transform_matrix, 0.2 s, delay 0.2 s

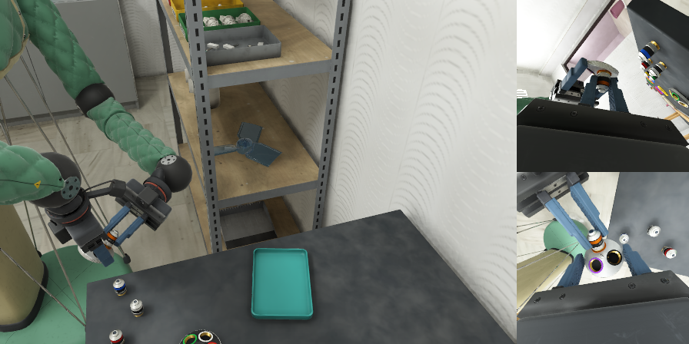R 351 -466 110, 9 20 -98, 51 -85 -13, 69. L 379 -440 109, -59 -80 -5, 71 -49 -51, 22. Camera 567 -1054 717, 14 78 -62, 98 -18 0
right matrix: 0.856 0.509 0.085 0.351 0.486 -0.851 0.199 -0.466 0.174 -0.129 -0.976 0.110; gripper: 0.069
left matrix: -0.385 0.709 -0.591 0.379 0.335 -0.490 -0.805 -0.440 -0.860 -0.508 -0.049 0.109; gripper: 0.022

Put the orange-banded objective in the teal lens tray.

right matrix: 0.855 0.511 0.085 0.351 0.488 -0.850 0.197 -0.465 0.173 -0.127 -0.977 0.110; gripper: 0.059
left matrix: -0.451 0.710 -0.540 0.378 0.377 -0.397 -0.837 -0.439 -0.809 -0.581 -0.089 0.110; gripper: 0.012
